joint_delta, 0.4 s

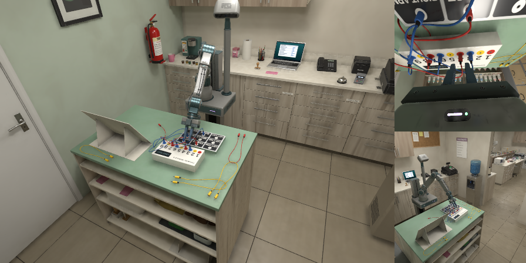R joints -41 35 -25 106 2 5 19, 660 187 124, 62 2 -78, -6 100 -2, 22. Torso joints 570. Base. Camera 1626 830 996, -70 -41 -58, -47 88 -6

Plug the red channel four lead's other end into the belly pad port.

R452396448475411790400500 B500500500
